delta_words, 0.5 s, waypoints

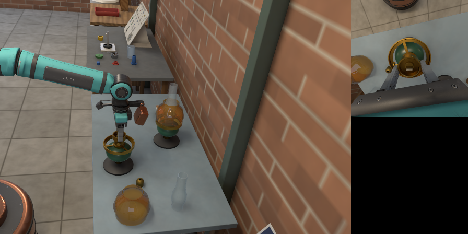R -141 826 1138, 0 100 0, -24 0 97, 56. Camera 1001, 6 53 85, 99 -12 0

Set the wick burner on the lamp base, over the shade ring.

R down 3 away 1 cw 66 close 10
